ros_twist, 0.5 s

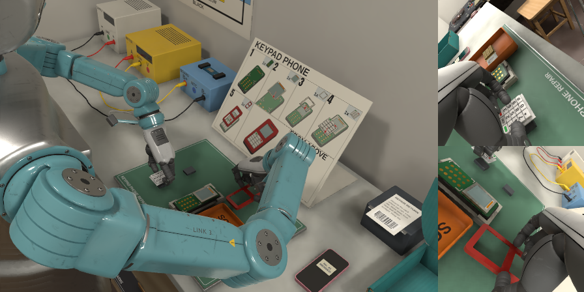R 525 -61 38, 0 0 -100, 1 100 0, 27, tips 16 18 107, 16 75 108, 6 44 69. L 375 109 39, 0 1 -100, -1 100 1, 18, tips 17 -23 107, 17 -68 108, 6 -44 68. Base. Camera -11 -621 789, 48 62 -62, 81 -59 4

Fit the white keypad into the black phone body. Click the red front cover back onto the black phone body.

right_twist: {linear: {x: -0.151, y: -0.143, z: 0.043}, angular: {x: -0.01, y: 0.06, z: 0.02}}
right_gripper: {position: 0.012}
right_thumb: {thumb_x: -0.001, thumb_y: 0.006, thumb_z: -0.002}
right_index: {index_x: 0.000, index_y: -0.004, index_z: -0.002}
right_middle: {middle_x: 0.000, middle_y: 0.000, middle_z: -0.006}
left_twist: {linear: {x: 0.025, y: -0.207, z: 0.004}, angular: {x: -0.01, y: 0.08, z: -0.01}}
left_gripper: {position: 0.003}
left_thumb: {thumb_x: 0.000, thumb_y: -0.004, thumb_z: -0.002}
left_index: {index_x: 0.001, index_y: 0.008, index_z: -0.005}
left_middle: {middle_x: 0.000, middle_y: 0.000, middle_z: -0.006}
cmd_vel: {linear: {x: 0.000, y: 0.000}, angular: {z: 0.000}}
